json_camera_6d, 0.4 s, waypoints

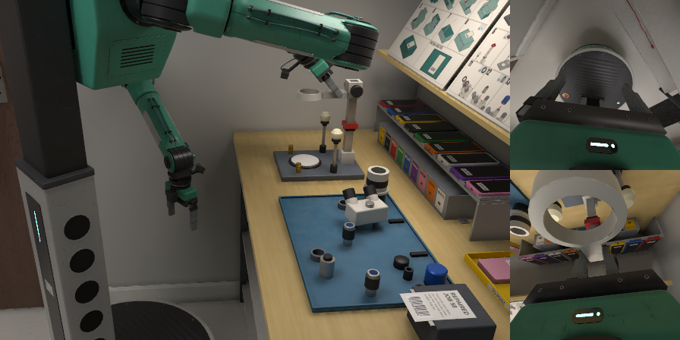R 249 -239 1536, 63 67 39, -11 -42 90, 30. L -234 157 1624, -2 90 43, 68 33 -66, 110. Base. Camera 1494, 2 -90 -43
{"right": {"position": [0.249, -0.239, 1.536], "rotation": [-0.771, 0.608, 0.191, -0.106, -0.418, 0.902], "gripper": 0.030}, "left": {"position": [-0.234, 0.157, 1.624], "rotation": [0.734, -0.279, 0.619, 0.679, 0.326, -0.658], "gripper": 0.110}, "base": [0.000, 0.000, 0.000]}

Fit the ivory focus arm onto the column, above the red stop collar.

{"right": {"position": [0.247, -0.215, 1.547], "rotation": [-0.769, 0.610, 0.192, -0.107, -0.419, 0.902], "gripper": 0.000}, "left": {"position": [-0.234, 0.157, 1.624], "rotation": [0.734, -0.278, 0.620, 0.679, 0.326, -0.658], "gripper": 0.110}, "base": [0.000, 0.000, 0.000]}
